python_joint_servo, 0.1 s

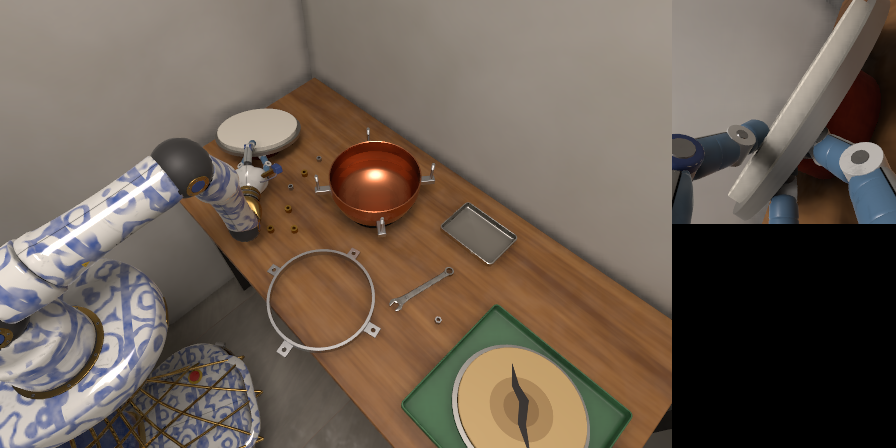R joints -21 79 11 95 131 76 -2, 492 449 834, 31 95 -4, -2 -3 -100, 5, tips 0 -20 147, 6 3 146, -5 3 146. Torso joints 567. Base. Camera 488 -382 1642, 13 54 -83, 94 -34 -7
arm.servo_j([-0.370, 1.381, 0.192, 1.658, 2.293, 1.322, -0.033])
arm.gripper.move(0.005)
arm.move_thumb(0.000, -0.020, 0.147)
arm.move_index(0.006, 0.003, 0.146)
arm.move_middle(-0.005, 0.003, 0.146)
torso.move(0.567)
base.move(0.000, 0.000, 0.000)

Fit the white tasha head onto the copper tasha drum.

arm.servo_j([-0.356, 1.347, 0.215, 1.684, 2.287, 1.351, -0.037])
arm.gripper.move(0.003)
arm.move_thumb(0.000, -0.005, 0.141)
arm.move_index(-0.008, -0.005, 0.136)
arm.move_middle(0.012, -0.007, 0.135)
